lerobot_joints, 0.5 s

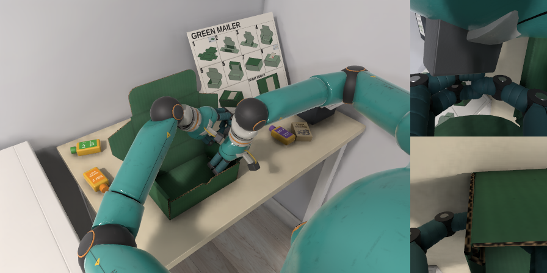R joints 89 57 -66 120 -119 89 173, 486 -123 13, 29 -1 -96, 1 100 -1, 7, tips 0 -12 128, 12 12 131, -12 12 130. L joints 82 22 -38 84 -102 65 145, 537 -163 99, 2 -80 -60, 7 60 -80, 0, tips 0 1 126, 12 -2 129, -12 -2 129. Torso joints 386. Base. Camera 62 297 617, 60 -49 -64, -62 -78 2
{"right_j1.pos": 89.3, "right_j2.pos": 56.8, "right_j3.pos": -65.6, "right_j4.pos": 120.4, "right_j5.pos": -118.6, "right_j6.pos": 89.0, "right_j7.pos": 172.7, "right_grip.pos": 5, "right_thumb_x.pos": 0.0, "right_thumb_y.pos": -11.9, "right_thumb_z.pos": 128.5, "right_index_x.pos": 11.5, "right_index_y.pos": 11.8, "right_index_z.pos": 130.7, "right_middle_x.pos": -11.5, "right_middle_y.pos": 11.6, "right_middle_z.pos": 130.2, "left_j1.pos": 82.4, "left_j2.pos": 22.5, "left_j3.pos": -37.7, "left_j4.pos": 84.0, "left_j5.pos": -101.9, "left_j6.pos": 65.0, "left_j7.pos": 144.9, "left_grip.pos": 0, "left_thumb_x.pos": 0.0, "left_thumb_y.pos": 1.3, "left_thumb_z.pos": 126.5, "left_index_x.pos": 11.5, "left_index_y.pos": -1.9, "left_index_z.pos": 129.2, "left_middle_x.pos": -11.5, "left_middle_y.pos": -1.9, "left_middle_z.pos": 129.2, "t1.pos": 386.3, "forward.pos": 0.0, "left.pos": 0.0, "turn_left.pos": 0.0}

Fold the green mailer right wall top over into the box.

{"right_j1.pos": 89.5, "right_j2.pos": 56.9, "right_j3.pos": -65.5, "right_j4.pos": 120.3, "right_j5.pos": -118.4, "right_j6.pos": 89.0, "right_j7.pos": 172.6, "right_grip.pos": 2, "right_thumb_x.pos": 0.0, "right_thumb_y.pos": -10.6, "right_thumb_z.pos": 127.6, "right_index_x.pos": 11.5, "right_index_y.pos": 10.8, "right_index_z.pos": 129.8, "right_middle_x.pos": -11.5, "right_middle_y.pos": 9.6, "right_middle_z.pos": 128.7, "left_j1.pos": 81.2, "left_j2.pos": 22.2, "left_j3.pos": -37.9, "left_j4.pos": 83.1, "left_j5.pos": -101.8, "left_j6.pos": 64.3, "left_j7.pos": 143.5, "left_grip.pos": 0, "left_thumb_x.pos": 0.0, "left_thumb_y.pos": 1.5, "left_thumb_z.pos": 126.2, "left_index_x.pos": 11.5, "left_index_y.pos": 0.4, "left_index_z.pos": 128.1, "left_middle_x.pos": -11.5, "left_middle_y.pos": 0.4, "left_middle_z.pos": 128.1, "t1.pos": 385.6, "forward.pos": 0.0, "left.pos": 0.0, "turn_left.pos": 0.0}
